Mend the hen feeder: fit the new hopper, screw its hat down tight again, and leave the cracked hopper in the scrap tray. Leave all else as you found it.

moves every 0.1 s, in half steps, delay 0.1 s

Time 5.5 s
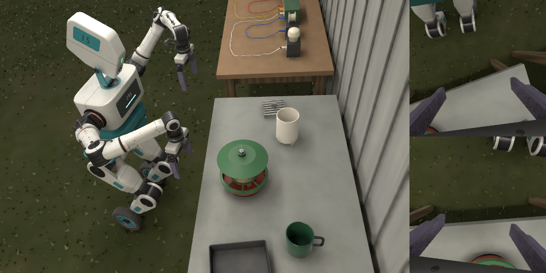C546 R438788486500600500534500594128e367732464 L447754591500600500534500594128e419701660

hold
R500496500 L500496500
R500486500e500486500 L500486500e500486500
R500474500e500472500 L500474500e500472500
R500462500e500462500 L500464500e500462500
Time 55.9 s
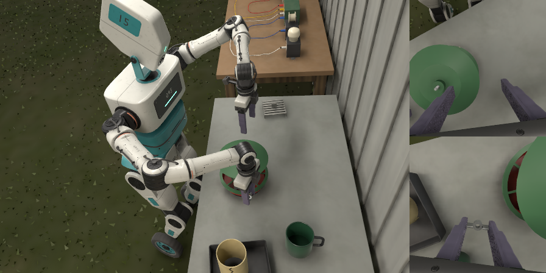C546 R504782440500600500548500588041e433707416 L513756514500600500543500591097e509686592

R495432571 L536484594e491508586
R496440579 L538484594e486510582
R495448585 L538484594e482512579
R495454587 L536482592
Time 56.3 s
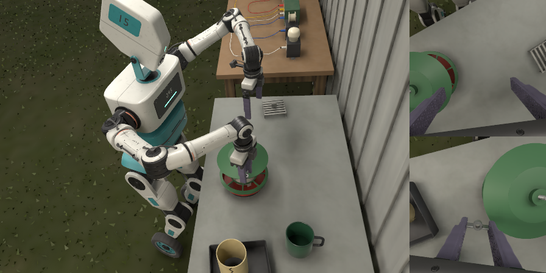C546 R503768456500600500548500588041e437699422 L522752535500600500543501590128e506689611

R495456589 L535482588
R495456587 L529494573
R495456585 L518510548
R497472569 L509514525
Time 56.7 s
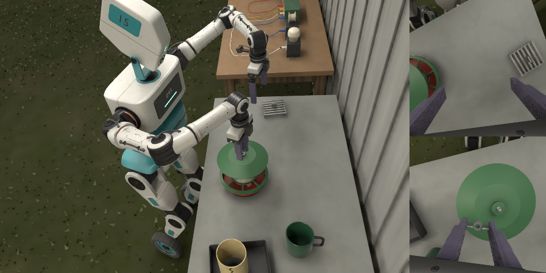C546 R502758475500600500548500588041e443693431 L528750552499600499543501590128e502693622

R498494547 L505508507
R499506524
R499506508
hold
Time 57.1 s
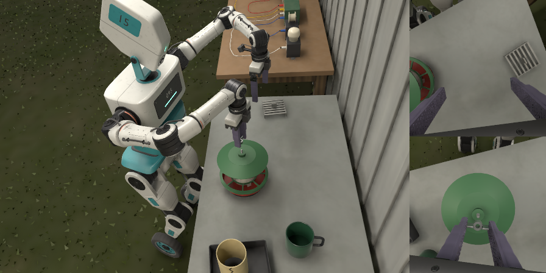C546 R502756484500600500548500588041e446692434 L529751554500600500543500590128e502693623

hold
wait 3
R502502498
hold
R500500500
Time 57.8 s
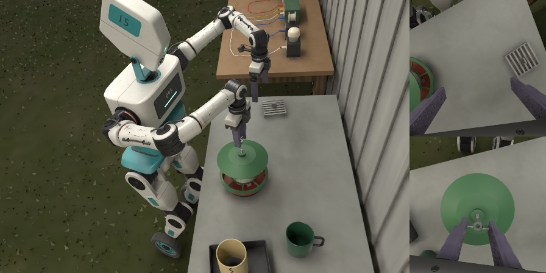C546 R502756484500600500548500588041e446693434 L529751554500600500543500591128e502693623

hold
hold
R500516500
R500530500
R500536500
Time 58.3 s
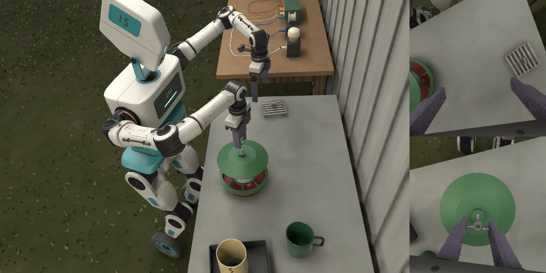C546 R502761484500600500548500588041e446694433 L529751554500600500543500591128e502693623

R500534500
R500526500
R500516500e500498500
R500512500e500498500
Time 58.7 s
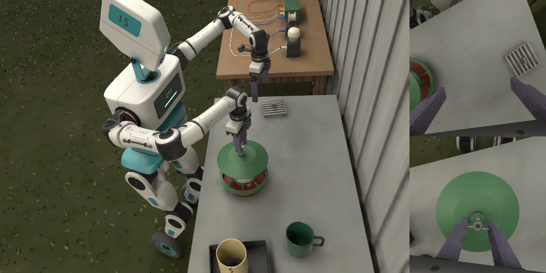C546 R502765484500600500548500588041e446696433 L529751554500600500543500591128e502693623

R500510500
R500510500
R500510500
hold
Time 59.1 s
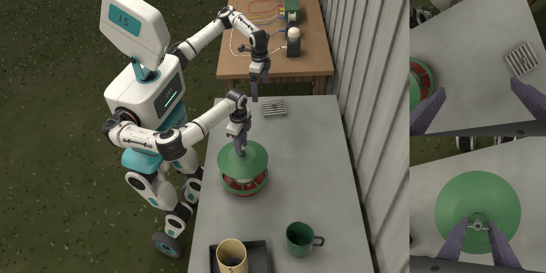C546 R502768484500600500548500588041e447697433 L529751554500600500543500591128e502693623

R500502500
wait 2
R500504500
R500508500
R500510500
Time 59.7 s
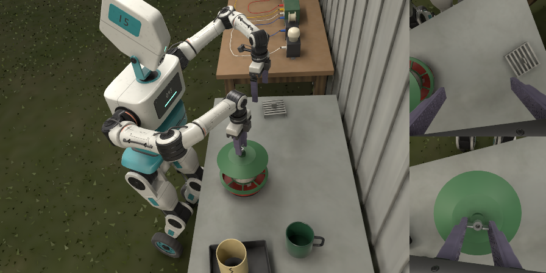C546 R502769484500600500548500588041e447697433 L529751554500600500543500591128e502693623

R500510500500504500500
R500506500500516500500
R500502500500530500500
R500502500500548500500
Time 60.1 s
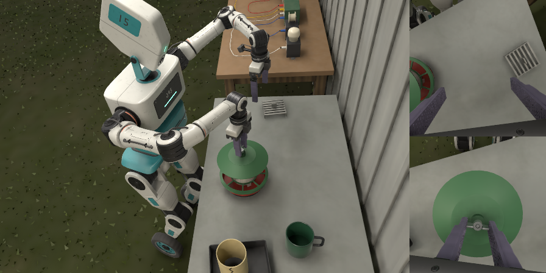C546 R502770484500600500555500583041e447698433 L529751554500600500543500591128e502693623

R502502500500564500500
R502502500500580500500
R502502500500592500500e497484504 L500500500
R502502500500596500500
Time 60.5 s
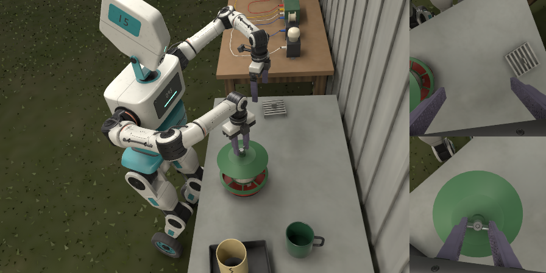C546 R502770484500600500590500544041e447695434 L529751554500600500543500591128e502693623

R502502500500596500500
R502502500500598500500
R502502500500594500500
R502502500500572500500
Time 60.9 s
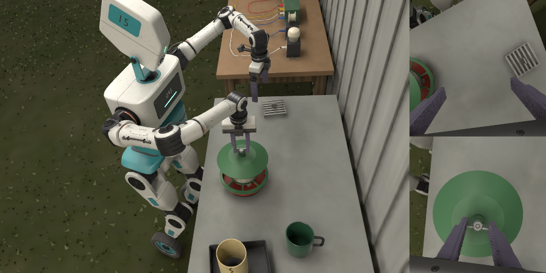C546 R502770484500600500596500473041e446693435 L529751554500600500543500591128e502693623

R500502500500548500500e496486502
R500498500500526500500
R500494500
hold
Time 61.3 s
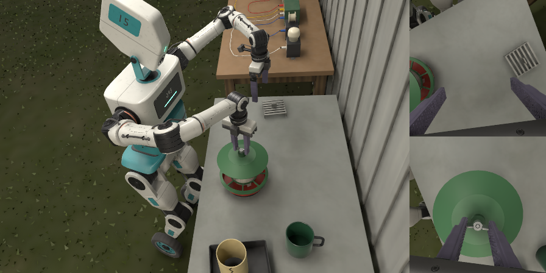C546 R502770484500600500583500444041e446691435 L529751554500600500543500591128e502693623

hold
R500492500500500500515
hold
hold
hold
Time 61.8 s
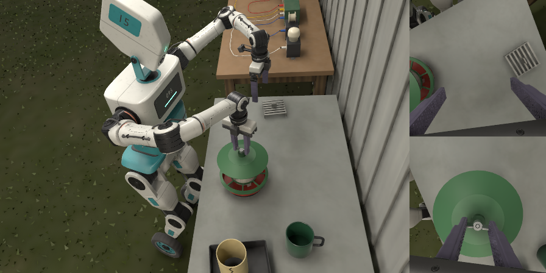C546 R502769484500600500583500444056e446690435 L529751554500600500543500591128e502693623

R498500498
R495496489
R486488482
R473488481
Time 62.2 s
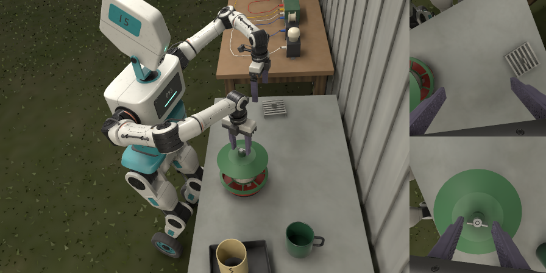C546 R500767482500600500583500444056e444689433 L529751554500600500543500591128e502693623

R466496486
R458500505
R455500526500500500500
R466500536
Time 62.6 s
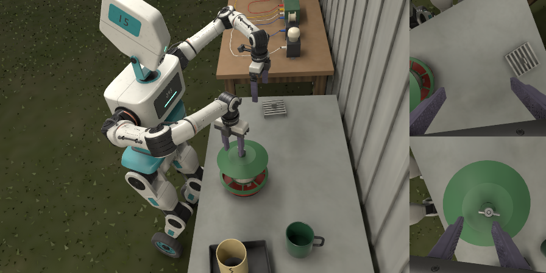C546 R492767483500600500583500444056e440688430 L529751554500600500543500591128e502693623

R483500538
R501500540
R515500540
R527500537
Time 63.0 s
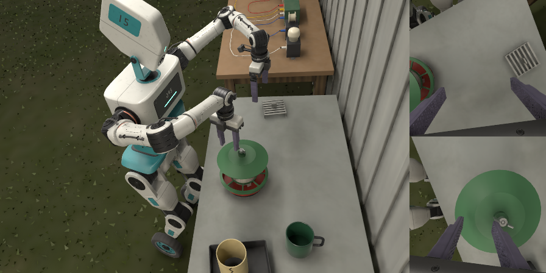C546 R491767492500600500583500444056e443687434 L529751554500600500543500591128e502693623

R535500526
R537502507
R535502492
R526502479
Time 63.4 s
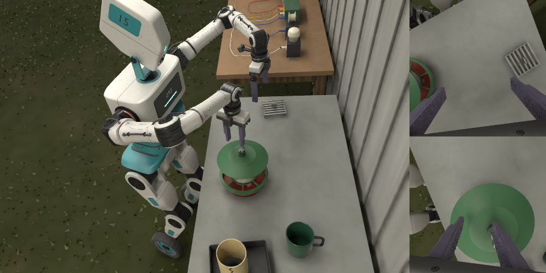C546 R498767494499600500583501444055e448689439 L529751554500600500543500591128e502693623

R516500466
R500500456e481496474
R486500455
R471502461
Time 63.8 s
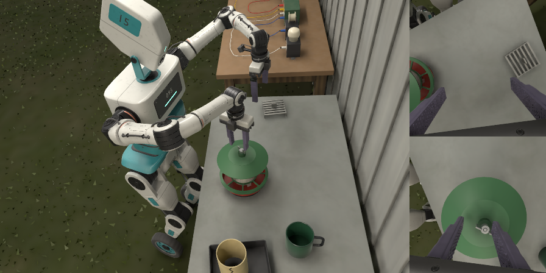C546 R499767486500600501583500445056e444689434 L529751554500600500543500591128e502693623

R463500474
R463500493
R467500508
R475500523
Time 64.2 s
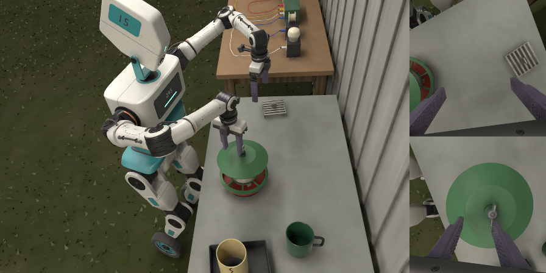C546 R491767483501600500583499444056e440688430 L529751554500600500543500591128e502693623

R484500536
R500500544
R516500544
R529500537
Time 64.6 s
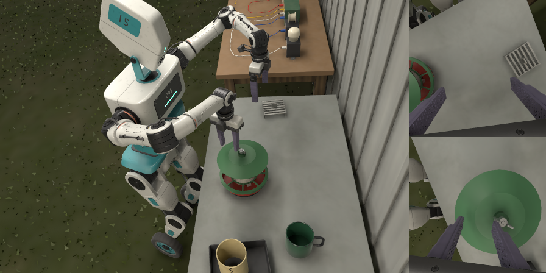C546 R491767491500600499583500444056e444687435 L529751554500600500543500591128e502693623

R535500526
R537500507
R535500490
R525500475
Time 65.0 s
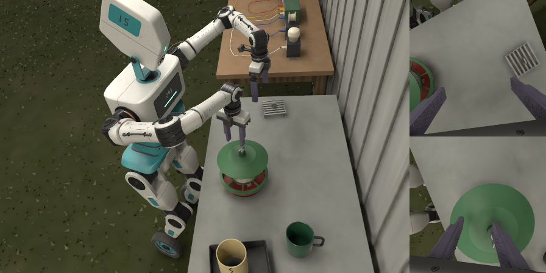C546 R499767493500600500583500444055e448689439 L529751554500600500543500591128e502693623

R514502464
R499502458
R483502458e474492469
R469500462
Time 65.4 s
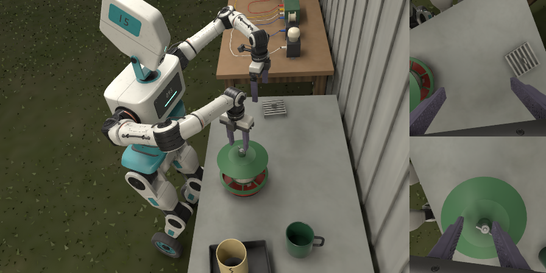C546 R498767486500600501583500445056e444689434 L529751554500600500543500591128e502693623

R463500474
R463500495
R467500510
R475500525
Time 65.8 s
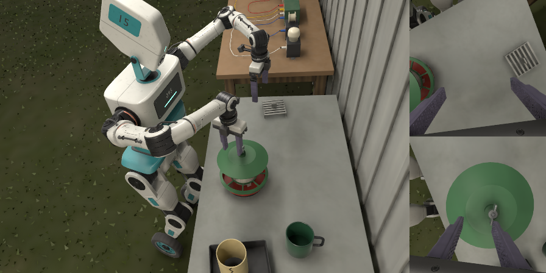C546 R491767484501600500583499444056e440687430 L529751554500600500543500591128e502693623

R486500536
R503500544
R518500544
R529500539
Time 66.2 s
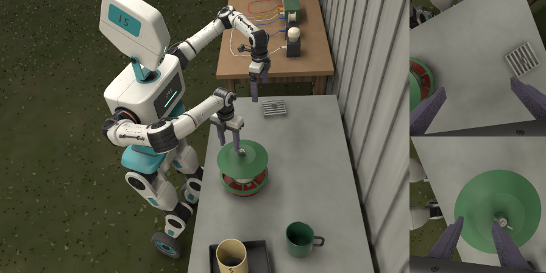C546 R491768491500600500583500444056e444687435 L529751554500600500543500591128e502693623

R537500524
R537500503
R533500488
R525500475
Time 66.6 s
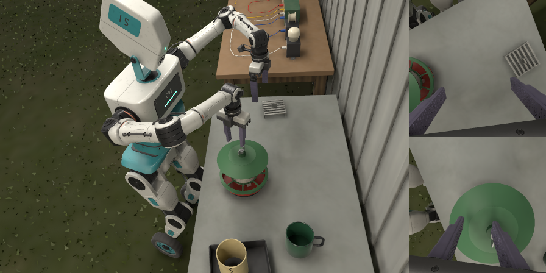C546 R498767493499600500583501444055e448689439 L529751554500600500543500591128e502693623

R514500464
R497502456
R481502458
R469502464
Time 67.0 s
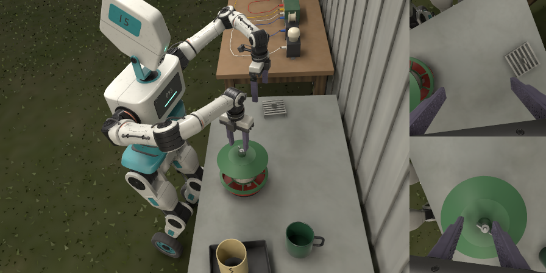C546 R498768486500600500583500445056e444690434 L529751554500600500543500591128e502693623

R463500476e472488473
R463500497e480486484
R467500512
R477500527
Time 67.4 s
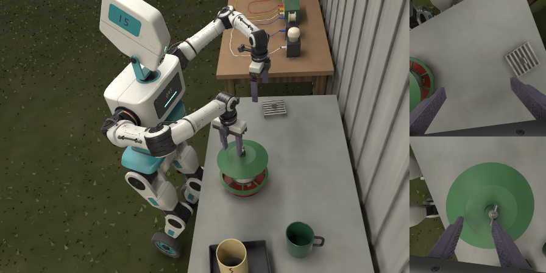C546 R491768484501600500583499444056e440687430 L529751554500600500543500591128e502693623

R489500538
R503500544
R518500544
R531500536
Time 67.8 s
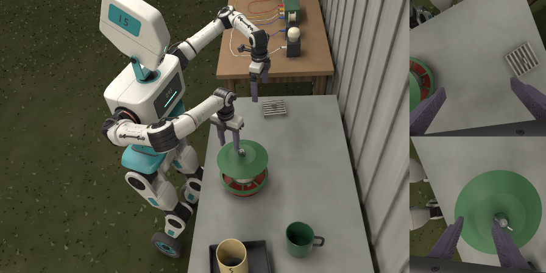C546 R491768492500600500583500444056e444687435 L529751554500600500543500591128e502693623

R539500521
R536500501
R532500486
R523500473
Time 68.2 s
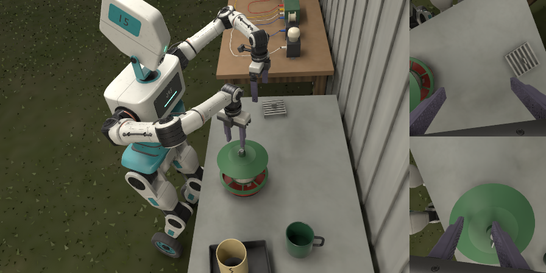C546 R498768493499600500583501444055e448689439 L529751554500600500543500591128e502693623

R516500464
R516500466
R519502473
R509512477
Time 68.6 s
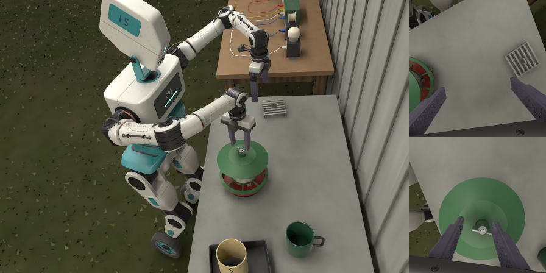C546 R502768487500600500583500444056e447690437 L529751554500600500543500591128e502693623

R497520478
R494514487
hold
hold
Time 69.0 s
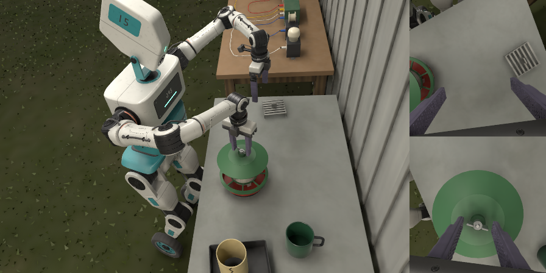C546 R502771484500600500583500444056e446692435 L529751554500600500543500591128e502693623

hold
hold
R500502500500496500496
R500502500500494500474
hold
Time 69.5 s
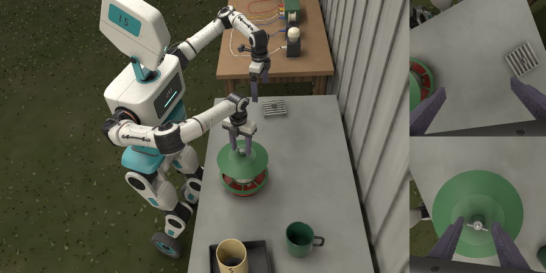C546 R502771484500600500584500446056e446692435 L529751554500600500543500591128e502693623

hold
hold
hold
hold
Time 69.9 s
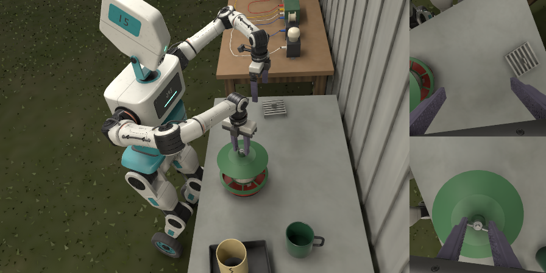C546 R502771484500600500585500447040e446692435 L529751554500600500543500591128e502693623

R500500500500504500500
R500500500500530500500e499490504
R500500500500560500500
R500500500500584500500
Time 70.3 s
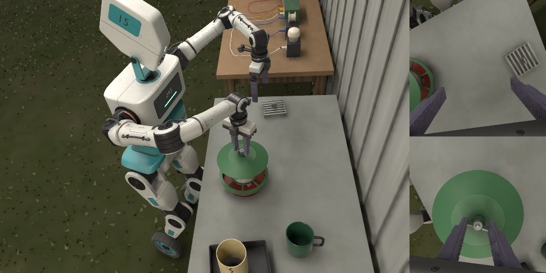C546 R502771484500600500570500429040e446690435 L529751554500600500543500591128e502693623

R500500500500600500500
R500500500500608500500e498476512
R500500500500610500500
R500500500500610500500
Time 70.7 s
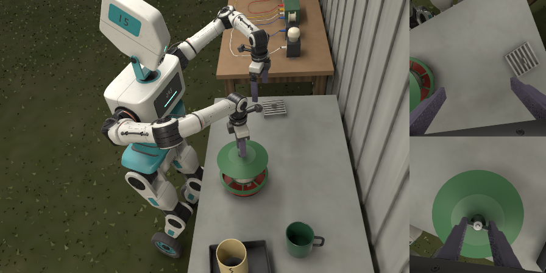C546 R502771484500600500499500400040e445686437 L529751554500600500543500591128e502693623

R500500500500610500500
R500500500500608500500e496474519
R500500500500604500500
R500502500500590500500
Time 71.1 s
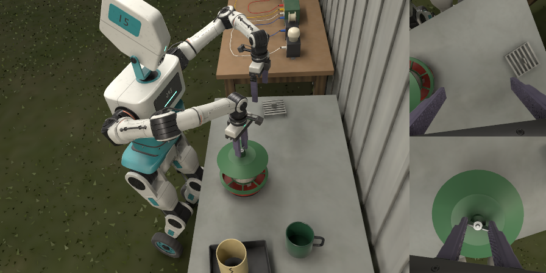C546 R502771484500600500427500431040e444681441 L529751554500600500543500591128e502693623

R500502500500574500500
R500500500500554500500 L500500500
R500500500500536500500
R502500500500520500500
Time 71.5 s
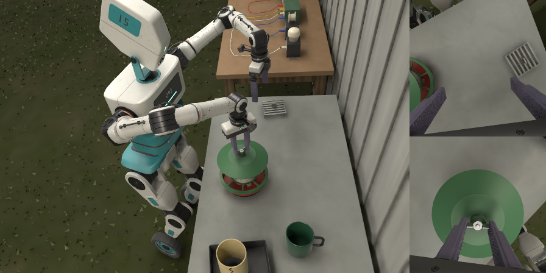C546 R502771484500600500406500465041e444678443 L529751554500600500543500591128e502693623

hold
R500500500500504500500
hold
R500500500500502500515
hold
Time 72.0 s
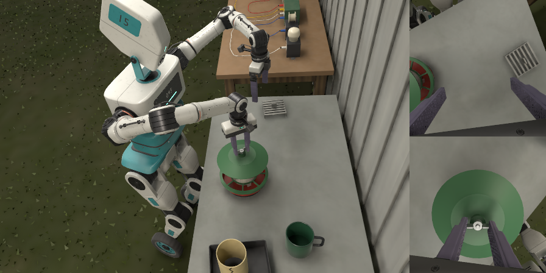C546 R502771484500600500405500468040e444678443 L529751554500600500543500591128e502693623

hold
hold
R500496500
R500478500
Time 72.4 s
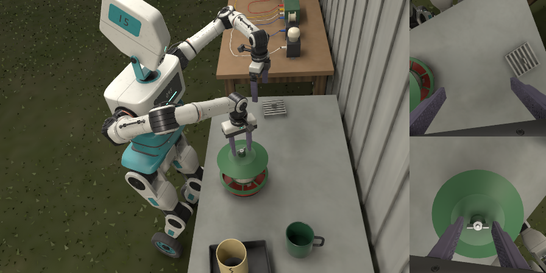C546 R502770484500600500405500469055e444678443 L529751554500600500543500591128e502693623

R500456498500500500540
R492436485500500500540
R482426468500500500540
R469440445500500500532
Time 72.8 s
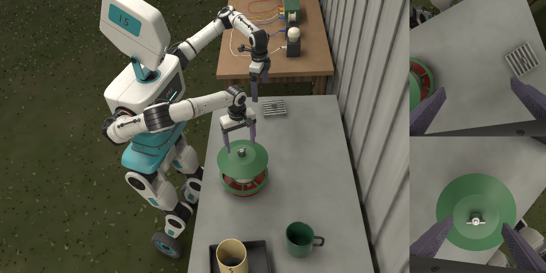C546 R500758481500600500405500469116e438673440 L529751554500600500543500591128e502693623

R459462427e440478453
R453476417
R453478417
R456480419
